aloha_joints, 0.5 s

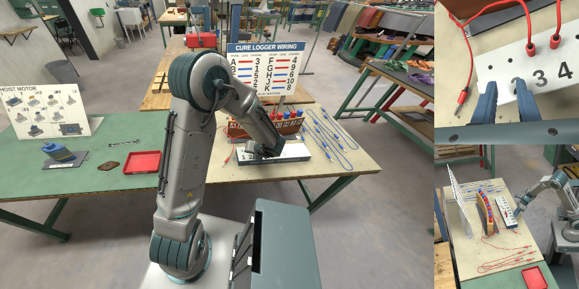R joints 90 27 -39 126 81 46 -104, -110 -446 101, 23 -53 -82, -97 -11 -20, 22. Torso joints 528. Base. Head -77 47. Camera -59 72 679, 15 -66 -73, -97 -22 0
[1.579, 0.467, -0.688, 2.194, 1.413, 0.807, -1.817, 0.20, 0.528, 0.000, 0.000, 0.000, -1.344, 0.821]

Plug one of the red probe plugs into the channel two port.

[1.335, 0.478, -0.813, 2.095, 0.928, 0.873, -1.165, 0.23, 0.528, 0.000, 0.000, 0.000, -1.343, 0.821]
